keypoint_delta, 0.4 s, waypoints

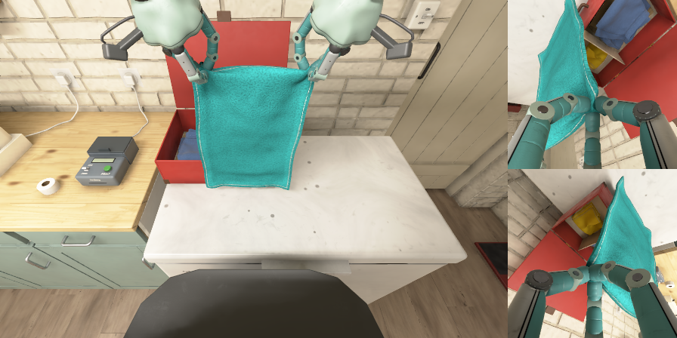R 103 175 403, -20 88 44, -92 0 -40, 2, tips 0 -9 143, 7 -2 141, -7 7 143. L -94 176 403, 21 88 44, -91 1 41, 5, tips 0 11 144, 9 -5 143, -9 -5 144. Base. Head 0 48. Camera 600, 0 75 67, 100 0 0

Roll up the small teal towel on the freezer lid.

R500499501510503501489502492t500517489i477493484m522484481 L500500500492501501507500495t500482489i475514480m525514480 B500501499
